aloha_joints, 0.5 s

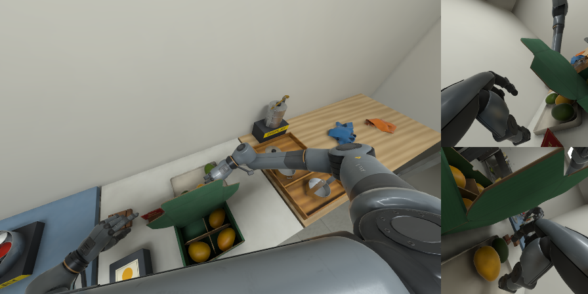R joints 47 49 -89 81 -27 48 31, 437 -19 123, 16 52 -84, -63 71 32, 47, tips 16 3 124, 27 90 125, 6 44 75, -13 40 67. L joints 0 95 -82 118 53 65 -17, 307 294 174, 58 -49 -65, -44 48 -76, 45, tips 17 -4 124, 27 -88 125, 6 -44 75, -13 -40 66. Torso joints 820. Base. Camera 125 -13 769, 62 -11 -77, -17 -98 0
[0.002, 1.659, -1.429, 2.064, 0.920, 1.137, -0.295, 0.47, 0.017, -0.004, 0.124, 0.027, -0.088, 0.125, 0.006, -0.044, 0.075, -0.013, -0.040, 0.066, 0.828, 0.859, -1.554, 1.407, -0.476, 0.830, 0.543, 0.49, 0.016, 0.003, 0.124, 0.027, 0.090, 0.125, 0.006, 0.044, 0.075, -0.013, 0.040, 0.067, 0.820, 0.000, 0.000, 0.000]

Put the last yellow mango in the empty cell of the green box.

[0.002, 1.658, -1.429, 2.062, 0.919, 1.138, -0.293, 0.47, 0.017, -0.004, 0.124, 0.027, -0.088, 0.125, 0.006, -0.044, 0.075, -0.013, -0.041, 0.066, 0.840, 0.764, -1.562, 1.330, -0.475, 0.864, 0.519, 0.49, 0.016, 0.003, 0.124, 0.027, 0.089, 0.125, 0.006, 0.043, 0.075, -0.013, 0.040, 0.066, 0.820, 0.000, 0.000, 0.000]
